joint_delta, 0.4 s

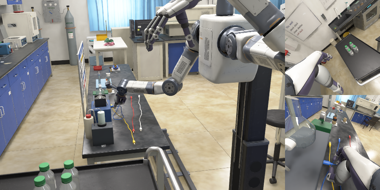R joints 21 13 32 63 -32 -58 84, 530 -607 43, 35 -6 -94, -19 -98 0, 12, tips 17 28 107, 18 66 108, 6 43 74, -10 40 66, -22 39 59. L joints -4 90 53 115 95 -101 25, 382 434 604, 0 0 -100, -100 0 0, 96, tips 15 12 123, 21 -106 124, 4 -106 125, -13 -107 122, -28 -104 102. Torso joints 906. Base. Camera 555 1208 725, -11 -94 -32, -99 13 -3

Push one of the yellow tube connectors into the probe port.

R436492501632558444443499t500500500i500500500m500500499r500500499l500500500 L501499501501500498500500 B500500500
